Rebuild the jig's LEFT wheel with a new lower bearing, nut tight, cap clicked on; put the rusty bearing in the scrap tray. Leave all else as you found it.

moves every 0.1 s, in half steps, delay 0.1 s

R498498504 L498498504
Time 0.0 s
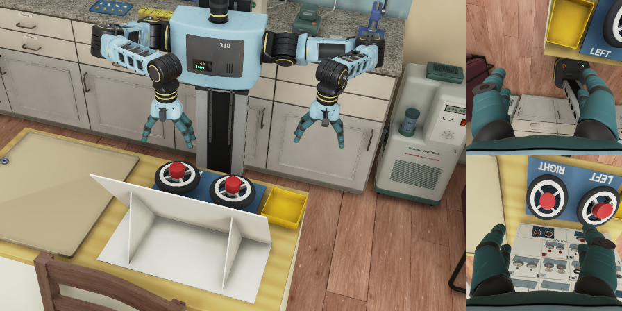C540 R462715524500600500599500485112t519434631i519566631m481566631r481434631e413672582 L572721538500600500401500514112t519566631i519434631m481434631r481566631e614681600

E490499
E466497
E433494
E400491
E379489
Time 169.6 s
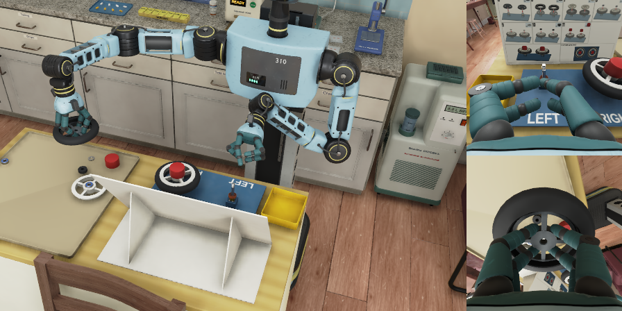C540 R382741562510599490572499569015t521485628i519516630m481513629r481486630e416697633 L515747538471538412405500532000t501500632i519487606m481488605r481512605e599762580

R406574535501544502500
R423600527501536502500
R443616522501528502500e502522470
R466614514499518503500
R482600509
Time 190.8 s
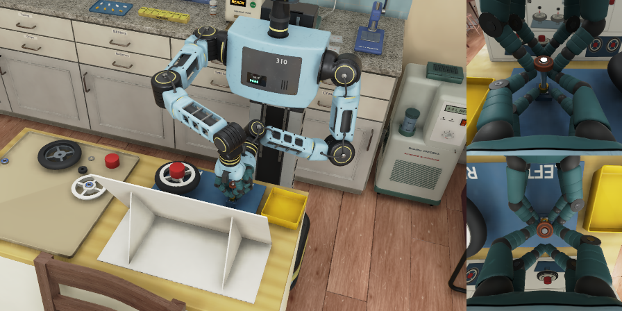C540 R508754515505599515595500469019t518484631i519519631m481507631r481496631e458702568 L510764522471539413405500531012t519511632i519482632m481485631r481518632e600761575

Lt500499500i500506500m500505500r500494500
Lt500500499i500506500m500505500r500494500
Li500507500m500501500r500494500
Li500507499r500494499
Rt501509497i499484494 Lt500497499i500503499m500502499r500498499
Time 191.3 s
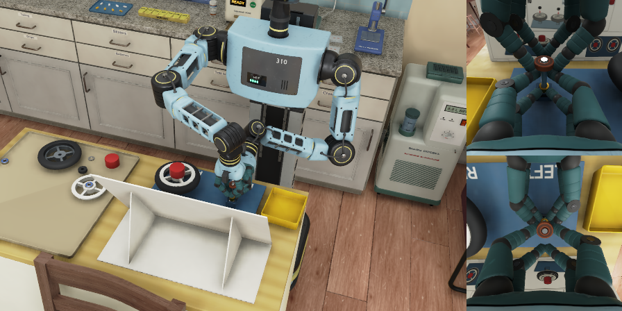C540 R508754515505599515595500469019t518484631i519518631m481507631r481496631e458702568 L510764522471539413405500531007t518511632i519488632m481489632r481511632e600761575

Ri499484494 Lt500485493i500520489m500521490r500481490
R501498502i499484494 Lt500474485i500536475m500537475r500466476
Ri499484494 Lt500468477i500545460m500543463r500459464
Ri499484494 Lt500473483i500539470m500538471r500464472
Lt500475485i500537472m500537473r500465474
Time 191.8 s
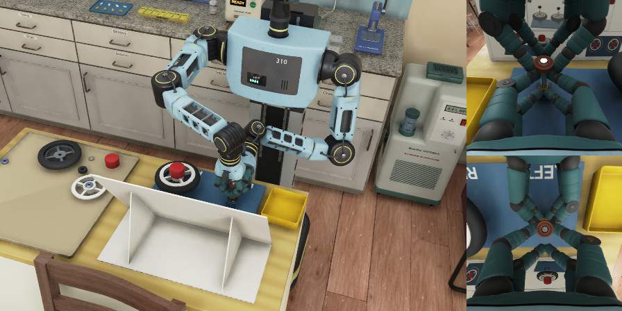C540 R508754515505599515595500469019t519484631i519518631m481507631r481496631e458702568 L510764522471539413405500531000t518508630i519491631m481492631r481508630e600761575

Lt500473482i500540467m500540468r500462469
Rt499513495i499479491m500478488r500521488 Lt500470479i500543462m500543463r500459464
Rt499523489i499465481m500466476r500534475
Rt499530482i499456468m500457462r500542461 Lt500472481i500541466m500541466r500461467
R500492500m500457461r500542460 Lt500477487i500535475m500535475r500467476
R500484500t500530482i499456467 Lt500478488i500533477m500533477r500468478
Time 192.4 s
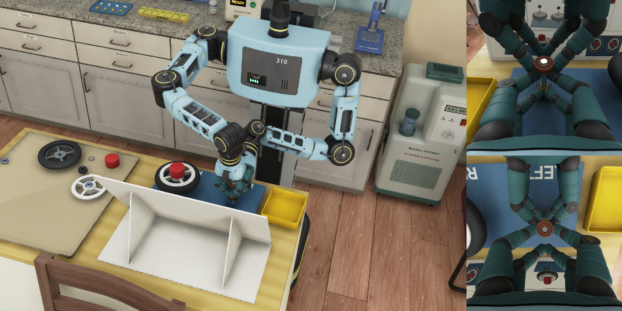C540 R508754516505599515595500469017t518485630i519518630m481506631r481497631e458702568 L510764522471540413405500531000t519508630i519491631m481492631r481508630e600761575

R500474500i499456467
R500466500i499456467 Lt500477486i500535474m500535475r500466476
R500460500
R500458500500500500500 Li500534475m500534476r500467477
R501464502 Li500535474m500535474r500466475
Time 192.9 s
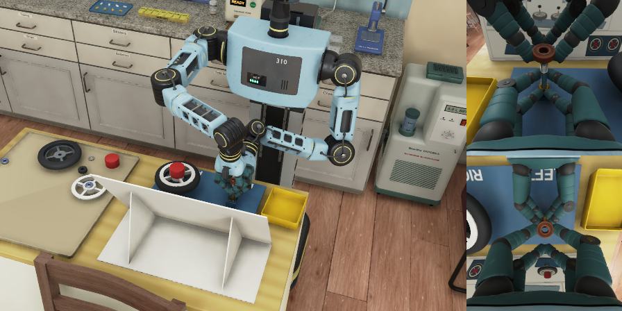C540 R508750515505599515595500469017t518485630i519518630m481506631r481497631e458700567 L510764522471540413405499531000t519508630i519492631m481491631r481508630e600761575

R501472502 Lt500474484i500538470m500539470r500463471
R499482503 Lt500472481i500541465m500541465r500460466
Lt499471480i500542463m500543463r500459464
hold
Lm500543462
